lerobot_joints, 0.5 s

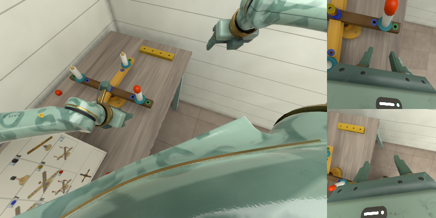R joints 79 83 -76 134 90 -97 -77, 413 -380 317, 47 -17 -86, -35 -94 -1, 68. L joints 77 33 -105 126 59 -73 -102, 369 28 171, 34 -37 -87, -74 -67 -1, 46. Torso joints 420. Base. Camera 99 -26 638, 43 -18 -89, -39 -92 0
{"right_j1.pos": 79.2, "right_j2.pos": 83.2, "right_j3.pos": -75.6, "right_j4.pos": 133.9, "right_j5.pos": 89.8, "right_j6.pos": -97.5, "right_j7.pos": -77.5, "right_grip.pos": 62, "left_j1.pos": 77.1, "left_j2.pos": 32.7, "left_j3.pos": -104.7, "left_j4.pos": 125.8, "left_j5.pos": 58.9, "left_j6.pos": -72.8, "left_j7.pos": -101.9, "left_grip.pos": 42, "t1.pos": 420.3, "forward.pos": 0.0, "left.pos": 0.0, "turn_left.pos": 0.0}

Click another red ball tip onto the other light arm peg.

{"right_j1.pos": 79.2, "right_j2.pos": 83.2, "right_j3.pos": -75.7, "right_j4.pos": 134.0, "right_j5.pos": 89.8, "right_j6.pos": -97.6, "right_j7.pos": -77.4, "right_grip.pos": 62, "left_j1.pos": 66.0, "left_j2.pos": 49.3, "left_j3.pos": -112.9, "left_j4.pos": 136.2, "left_j5.pos": 37.3, "left_j6.pos": -66.8, "left_j7.pos": -105.6, "left_grip.pos": 42, "t1.pos": 420.4, "forward.pos": 0.1, "left.pos": -0.1, "turn_left.pos": 0.0}
